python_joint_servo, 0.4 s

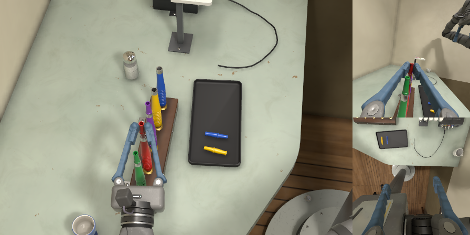R joints 128 53 -76 133 -89 130 -144, 255 -198 424, 0 0 -100, 10 -99 0, 124. L joints 79 38 -117 64 -119 -90 -104, 614 113 219, 5 -97 23, -100 -5 0, 9. Camera 472 680 1139, 7 -55 -83, -100 -8 -3
right.servo_j([2.232, 0.926, -1.328, 2.318, -1.557, 2.278, -2.519])
right.gripper.move(0.124)
left.servo_j([1.378, 0.669, -2.035, 1.115, -2.072, -1.563, -1.823])
left.gripper.move(0.009)

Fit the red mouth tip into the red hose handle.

right.servo_j([2.231, 0.926, -1.329, 2.318, -1.558, 2.278, -2.520])
left.servo_j([1.334, 0.644, -2.026, 1.061, -2.065, -1.598, -1.819])
left.gripper.move(0.005)
